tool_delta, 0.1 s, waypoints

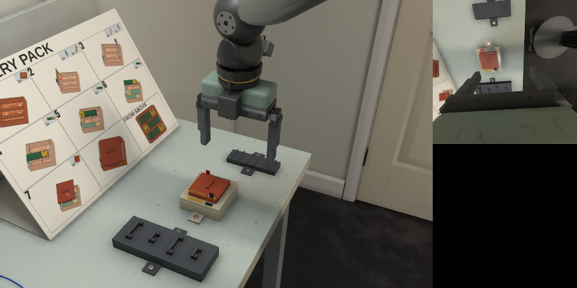R 35 439 635, 1 100 0, 90 0 -44, 110. Camera 1387, 0 57 82, 100 0 0

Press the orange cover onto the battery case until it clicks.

done
